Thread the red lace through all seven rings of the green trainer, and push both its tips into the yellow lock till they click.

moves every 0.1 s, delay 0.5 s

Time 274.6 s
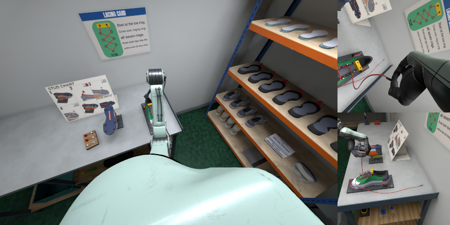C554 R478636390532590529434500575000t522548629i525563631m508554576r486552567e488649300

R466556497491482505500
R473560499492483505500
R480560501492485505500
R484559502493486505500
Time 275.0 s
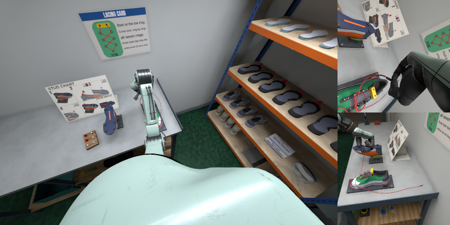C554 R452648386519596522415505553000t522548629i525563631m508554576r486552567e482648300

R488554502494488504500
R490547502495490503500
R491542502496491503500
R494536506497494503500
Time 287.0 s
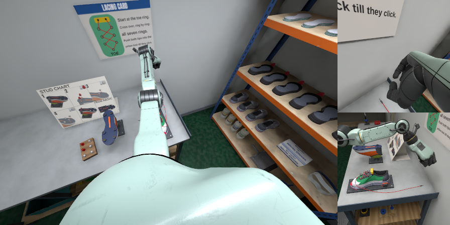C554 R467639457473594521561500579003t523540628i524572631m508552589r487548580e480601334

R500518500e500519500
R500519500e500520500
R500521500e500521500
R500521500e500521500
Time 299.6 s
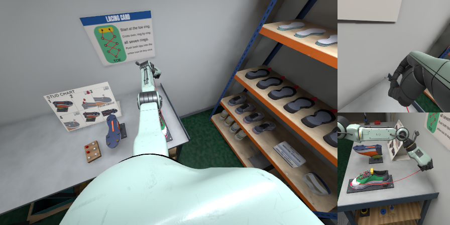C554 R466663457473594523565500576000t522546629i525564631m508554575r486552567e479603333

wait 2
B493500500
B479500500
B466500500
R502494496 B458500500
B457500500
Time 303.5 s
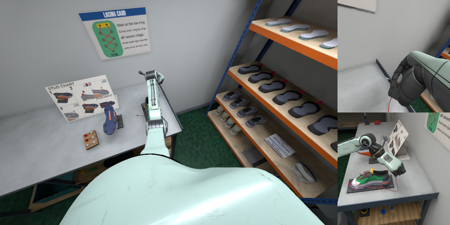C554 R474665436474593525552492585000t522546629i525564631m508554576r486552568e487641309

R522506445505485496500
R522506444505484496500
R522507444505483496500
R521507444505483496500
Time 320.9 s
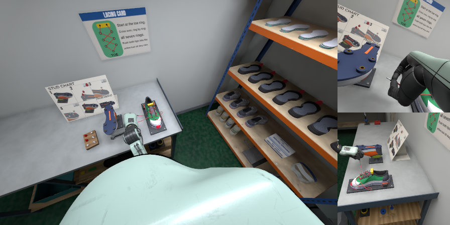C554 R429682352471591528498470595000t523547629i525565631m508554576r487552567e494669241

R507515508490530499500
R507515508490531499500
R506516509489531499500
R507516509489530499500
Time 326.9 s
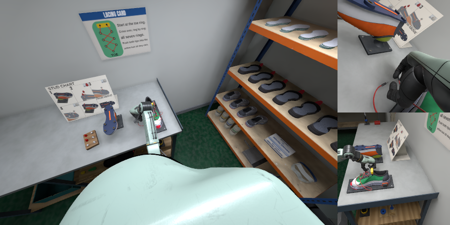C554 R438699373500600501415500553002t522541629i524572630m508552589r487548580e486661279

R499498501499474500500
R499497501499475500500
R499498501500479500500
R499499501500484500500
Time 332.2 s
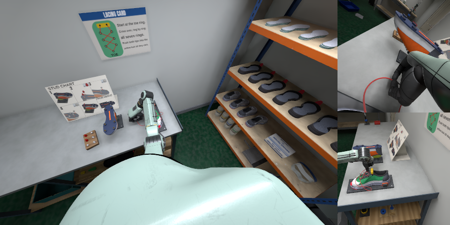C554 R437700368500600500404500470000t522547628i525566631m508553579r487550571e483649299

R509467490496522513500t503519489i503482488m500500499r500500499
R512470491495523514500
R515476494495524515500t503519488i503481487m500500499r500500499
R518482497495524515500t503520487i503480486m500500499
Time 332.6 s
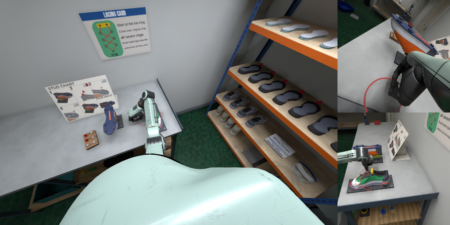C554 R438695367495600498402494479000t522548628i525566631m508554578r487551570e486652294

R521487497495524515500
R522489498495524515500
R521491499495524515500
R521492499496524515500i504479486m500500499r500501499
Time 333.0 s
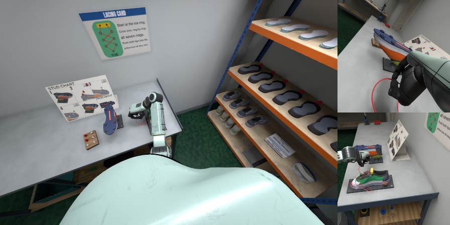C554 R441681363474597498404475513000t522548629i526566631m508554578r487551569e493660282

R521495503496524515500
R520498509496524514500
R519503517495525514500
R517507522496525514500
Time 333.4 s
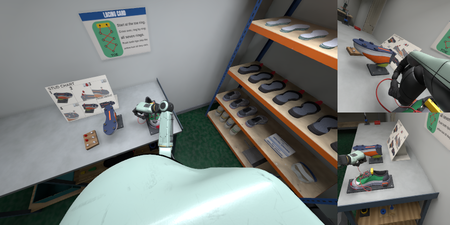C554 R449675363454589505423458548000t522548629i525566631m508554577r487551568e497665266

R516508523496523513500
R515508521497521512500
R513509516498517509500
R510511511498512506500
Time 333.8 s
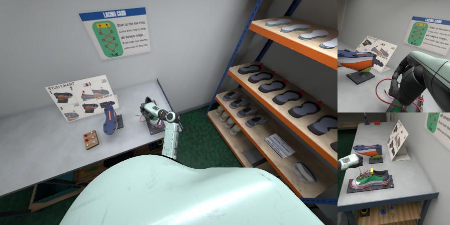C554 R458672366440577519456448574000t522548629i525566631m508554576r487552568e497668253

R508512507499507503500
R506512504500503501500
R504508502
hold
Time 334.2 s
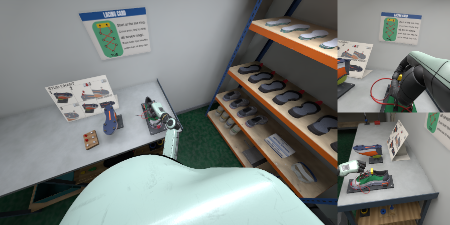C554 R464675376434567535492448585000t522548629i525566631m508554576r487552568e496669247

hold
hold
hold
hold
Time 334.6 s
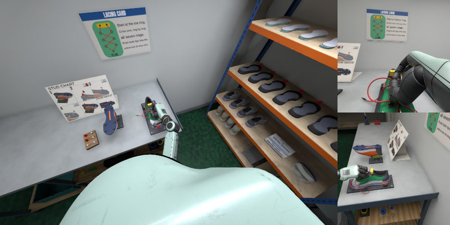C554 R468680378434564539502449586000t522548629i525566631m508554576r487552568e496669247

R501501500500499503500
R501502499499498505500
R502503500500498501500
R503502501501499496500
R503502501501500494500
R502503500502500493500
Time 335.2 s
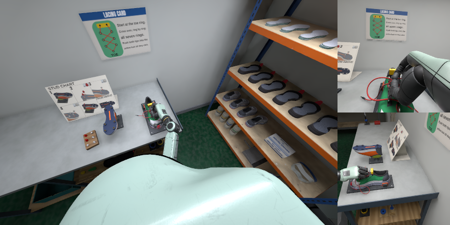C554 R468680379434564539502449586000t522548629i525566631m508554576r487552568e496669247

R502503500502500493500
R503502501502500494500
R503502501
R504502501
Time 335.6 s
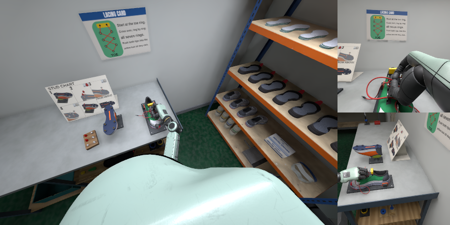C554 R469681379433564538500449586000t522548629i525566631m508554576r487552568e496669248

R504501501
R503501501
R502501501
R503501501
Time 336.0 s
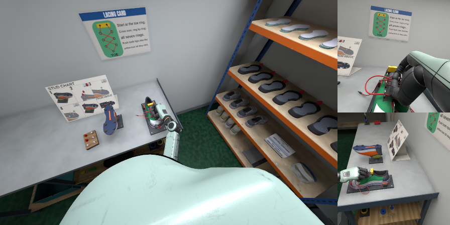C554 R470682379440569540495447584000t522548629i525566631m508554576r487552568e497669248

R503502502
R503502502
R503502502
hold
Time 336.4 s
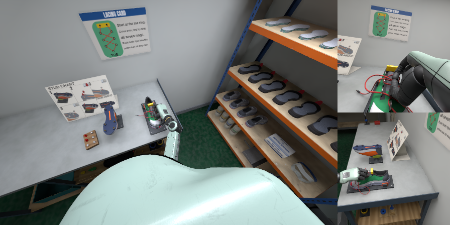C554 R472683379440569540495446584000t522548629i525566631m508554576r487552568e497669248

hold
R501502501
R499501501
R497500500
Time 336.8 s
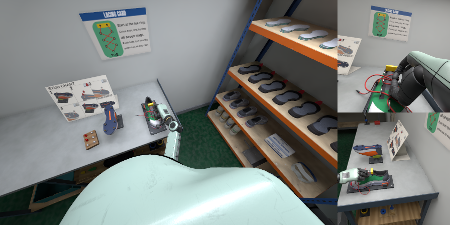C554 R473683380440569540495446584000t522548629i525565631m508554576r487552568e497669249

R497500500
R499499499
R501500499
R503501500
R504501501
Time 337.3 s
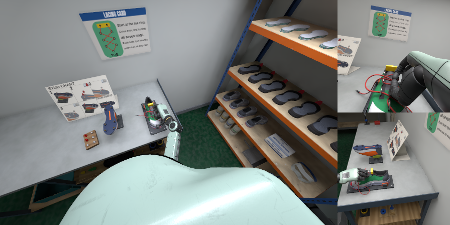C554 R472683379440569540495446584000t522548629i525566631m508554576r487552568e497669248

R503501501
R502501501
hold
hold
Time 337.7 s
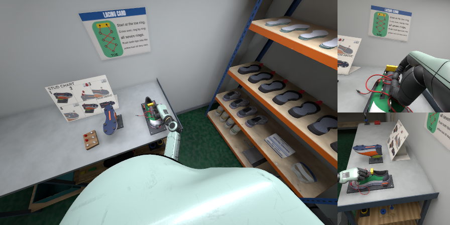C554 R472683379440569540495447584000t522548629i525566631m508554576r487552568e497669248

R500500500
hold
R501500501
hold
R500500500
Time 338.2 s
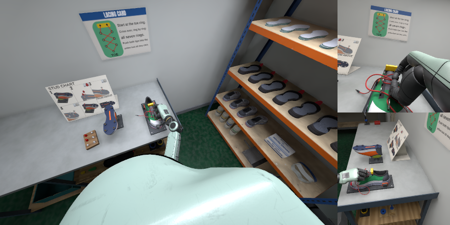C554 R473683379440569540495447584000t522548629i525566631m508554576r487552568e497669248

hold
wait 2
Rt504521487
R502500501t503515491i503485490m500500503r500499502
R503500501t501503497i501497496m500500507r500497507
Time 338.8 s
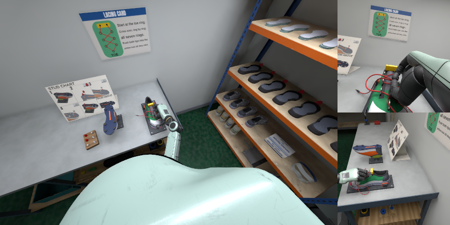C554 R472683379440569540495447584000t522548629i525566631m508554576r487552568e497669248

Rt500494500i499506499m500497510r500499508
Rt500492500i499507499m500499509r500499507
Rt499492501i498507501m500500506r500499506
Rt499494500i499503500m500500503
Rm500500502
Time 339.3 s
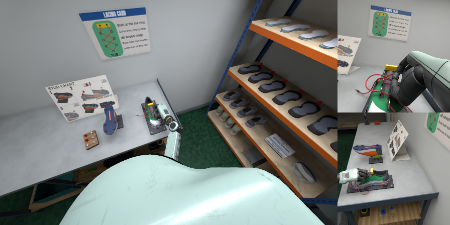C554 R473683379440569540495447584000t522548629i525566631m508553579r487550570e497669248

Rt500498500i500499500
R500500500
Rt500499501
Rt500502500i500498499
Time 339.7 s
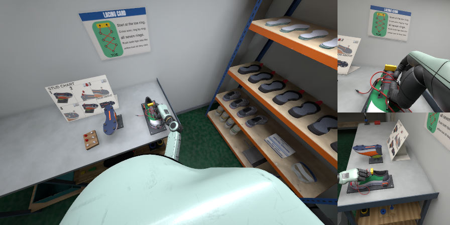C554 R473683379440569540495447584004t522539629i524573631m508552589r487549579e497669248

R501498499t501505498i501496498m500500497r500500497
R506493497501500498500t501506498i501496498m500499496r500500496
R510488496501500496500t500500501i500502501m500500501r500500501
R510489499503499491500
R508493505505499486500m500501502
R506495507505498484500t499499500m500501501
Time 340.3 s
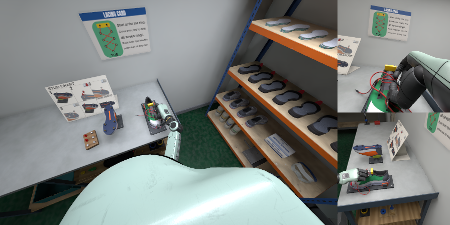C554 R473683379440569540495447585003t522539628i524571630m508552589r487549580e497669248

R505495507505498484500
R505495507506499484500
R505495506505499485500
R504497504504499489500
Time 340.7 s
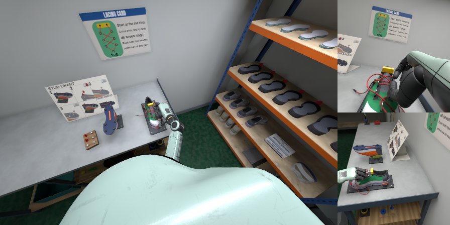C554 R477679379447573542489444582002t523541629i524572630m508552589r487548579e497669249

R502498503503499492500
R501499502
hold
hold
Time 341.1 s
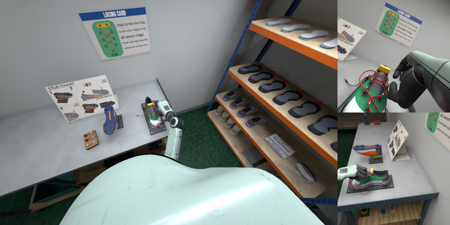C554 R480677382465581548473443577003t522541629i524573631m508553590r487549580e497668252

hold
R500501500495500502500
R500502500491501504500
R500503501487501506500
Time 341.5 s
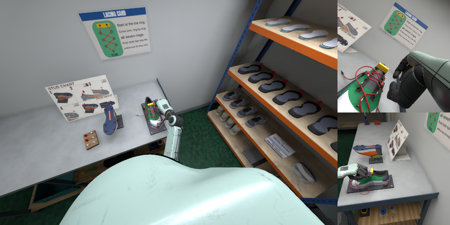C554 R482676383472582550467443575003t522541629i524573631m508553590r487549580e498668252

R500505501483501508500
R501505501481501508500
R501506501481501508500
R501505501481502509500
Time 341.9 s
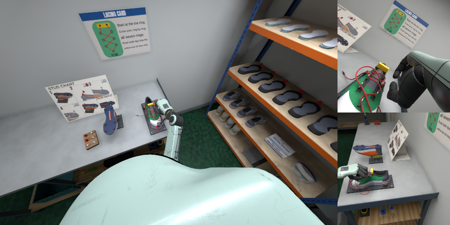C554 R482677383470584544469447579003t522541629i524573631m508553590r487549580e498668254

R501506500481502509500
R500506501481501508500
R500506501482501508500
R499508500485501506500
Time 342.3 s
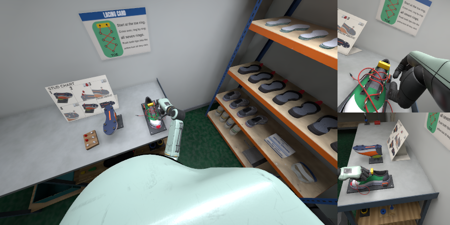C554 R481680382459589521476467591003t522541629i524573631m508553590r487549580e500666264

R497510499490500504500
R494509499495500502500
R493508499
R496505499
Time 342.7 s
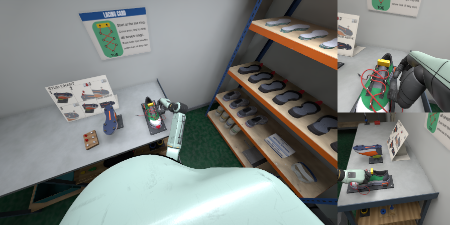C554 R481682382447585497481491598003t522541629i524573631m508553590r487549580e503663274

hold
hold
hold
Rt500502500i500498500
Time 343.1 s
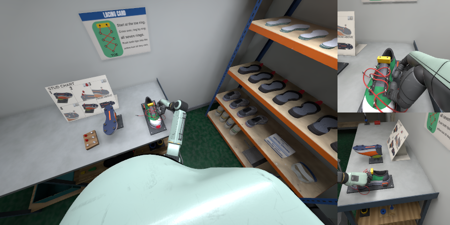C554 R479686381444582489482501598003t522541629i524573631m508553590r487549580e503662276

Rt500505500i500495500
hold
Rt500504500i500495500
Rt500503500i501495500
